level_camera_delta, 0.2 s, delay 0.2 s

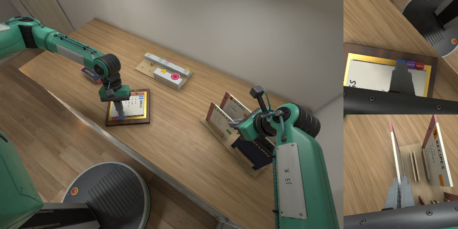R 202 513 246, -31 86 41, 80 0 60, 3. L -238 602 348, 2 91 -41, -100 -1 -6, 0. Base. Camera 659, -2 87 49, 100 3 0

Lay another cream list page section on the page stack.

R500500500500500500497 L500512503500499499500 B500500500
